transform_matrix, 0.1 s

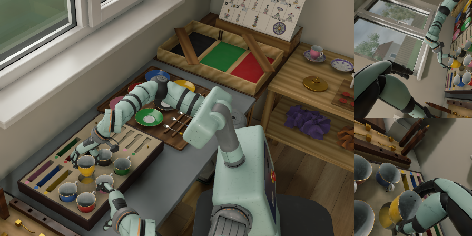R 632 -22 120, -1 -2 -100, 95 32 -1, 53, tips 13 7 105, 20 73 106, 5 73 105. L 471 311 329, 58 -26 -77, -31 81 -50, 81, tips 13 10 103, 18 -89 104, 3 -90 105. Camera 241 1026 1259, 7 -77 -64, -99 -15 7
right matrix: -0.316 0.949 -0.008 0.632 0.949 0.316 -0.017 -0.022 -0.014 -0.013 -1.000 0.120; gripper: 0.053; thumb: 0.013 0.007 0.105; index: 0.020 0.073 0.106; middle: 0.005 0.073 0.105
left matrix: -0.753 -0.306 0.583 0.471 -0.528 0.809 -0.259 0.311 -0.392 -0.503 -0.770 0.329; gripper: 0.081; thumb: 0.013 0.010 0.103; index: 0.018 -0.089 0.104; middle: 0.003 -0.090 0.105

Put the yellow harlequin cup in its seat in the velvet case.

right matrix: -0.316 0.949 -0.005 0.633 0.949 0.316 -0.011 -0.021 -0.009 -0.009 -1.000 0.112; gripper: 0.038; thumb: 0.013 0.020 0.104; index: 0.020 0.067 0.106; middle: 0.005 0.065 0.104
left matrix: -0.753 -0.305 0.583 0.471 -0.528 0.809 -0.258 0.311 -0.393 -0.502 -0.770 0.329; middle: 0.003 -0.089 0.105
